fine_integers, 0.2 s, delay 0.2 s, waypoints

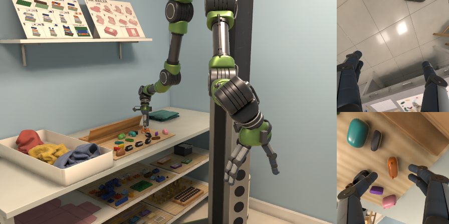R 197 -557 59, 0 1 -100, -33 -94 -1, 67, tips 0 -43 145, 12 42 147, -12 41 146. L 254 740 271, 0 0 -100, -100 0 0, 126, tips 0 75 145, 12 -74 147, -12 -74 147. Base. Camera 732 1392 632, -33 -92 -23, -94 34 -1
19693,-55663,5940,-30901,5319,40,6704,0,-4268,14524,1151,4155,14662,-1152,4138,14637,25383,73994,27055,22195,-22195,-10,12610,0,7518,14543,1152,-7409,14653,-1151,-7409,14653,0,0,0

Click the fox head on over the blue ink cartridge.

19881,-55731,5540,-30916,5303,35,5616,0,-3768,14524,1151,3655,14662,-1152,3638,14637,25363,73970,27092,22206,-22203,-1,12610,0,7519,14542,1152,-7410,14652,-1151,-7410,14652,-17,-25,0
